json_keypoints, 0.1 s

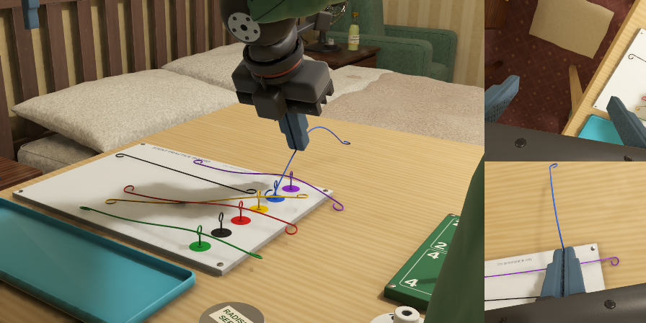R 823 37 76, 48 -6 -87, -13 -99 0, 1. L 782 494 214, 0 0 -100, 0 -100 0, 110. Camera 108 -215 329, 85 39 -35, 42 -91 0
{"right": {"points": [764.5, 44.0, 181.2, 823.9, 47.3, 76.5, 821.1, 26.1, 76.4]}, "left": {"points": [782.0, 494.0, 333.6, 781.7, 428.9, 213.6, 781.7, 558.9, 213.6]}}

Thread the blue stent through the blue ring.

{"right": {"points": [766.9, 46.6, 180.6, 826.6, 51.7, 75.9, 823.3, 27.0, 75.8]}, "left": {"points": [781.4, 493.9, 333.9, 781.3, 428.9, 213.9, 781.4, 558.9, 214.0]}}
